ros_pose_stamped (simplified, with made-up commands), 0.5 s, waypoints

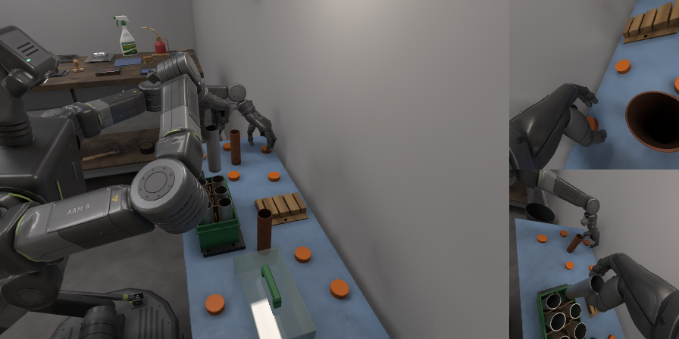R 470 77 269, 1 0 -100, 71 71 0, 31, tips 15 25 124, 24 70 125, 6 72 125, -10 42 56, -22 42 51. L 686 330 54, 1 0 -100, -77 64 -1, 57, tips 15 -11 124, 24 -82 125, 6 -83 125, -10 -40 66, -21 -39 60. Base. Camera 398 -667 659, 21 79 -57, 97 -26 0
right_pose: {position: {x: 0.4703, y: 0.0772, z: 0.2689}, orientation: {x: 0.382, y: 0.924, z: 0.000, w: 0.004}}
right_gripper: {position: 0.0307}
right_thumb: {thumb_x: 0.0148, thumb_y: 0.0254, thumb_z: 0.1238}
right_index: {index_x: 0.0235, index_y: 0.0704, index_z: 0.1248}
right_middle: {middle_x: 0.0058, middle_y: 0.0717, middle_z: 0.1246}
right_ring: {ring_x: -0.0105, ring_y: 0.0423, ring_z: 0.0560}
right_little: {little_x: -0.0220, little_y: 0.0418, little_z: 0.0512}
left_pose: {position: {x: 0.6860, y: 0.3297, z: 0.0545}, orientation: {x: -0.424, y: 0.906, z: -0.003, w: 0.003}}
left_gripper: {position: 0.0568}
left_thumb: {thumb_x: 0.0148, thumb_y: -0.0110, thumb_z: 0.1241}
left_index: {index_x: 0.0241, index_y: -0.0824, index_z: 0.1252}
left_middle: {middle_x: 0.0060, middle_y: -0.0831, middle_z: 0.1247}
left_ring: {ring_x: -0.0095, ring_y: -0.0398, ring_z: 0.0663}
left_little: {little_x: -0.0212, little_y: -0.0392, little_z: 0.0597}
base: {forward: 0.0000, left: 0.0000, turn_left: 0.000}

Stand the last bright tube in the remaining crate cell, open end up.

right_pose: {position: {x: 0.4700, y: 0.0778, z: 0.2547}, orientation: {x: 0.381, y: 0.925, z: 0.004, w: 0.002}}
right_gripper: {position: 0.0158}
right_thumb: {thumb_x: 0.0155, thumb_y: 0.0423, thumb_z: 0.1189}
right_index: {index_x: 0.0228, index_y: 0.0626, index_z: 0.1232}
right_middle: {middle_x: 0.0055, middle_y: 0.0628, middle_z: 0.1221}
right_ring: {ring_x: -0.0107, ring_y: 0.0425, ring_z: 0.0556}
right_little: {little_x: -0.0214, little_y: 0.0411, little_z: 0.0513}
left_pose: {position: {x: 0.6855, y: 0.3287, z: 0.0551}, orientation: {x: -0.424, y: 0.906, z: -0.003, w: 0.002}}
left_gripper: {position: 0.0572}
left_thumb: {thumb_x: 0.0149, thumb_y: -0.0111, thumb_z: 0.1241}
left_index: {index_x: 0.0240, index_y: -0.0826, index_z: 0.1252}
left_middle: {middle_x: 0.0060, middle_y: -0.0833, middle_z: 0.1247}
left_ring: {ring_x: -0.0095, ring_y: -0.0398, ring_z: 0.0664}
left_little: {little_x: -0.0207, little_y: -0.0393, little_z: 0.0590}
base: {forward: 0.0001, left: -0.0001, turn_left: 0.000}
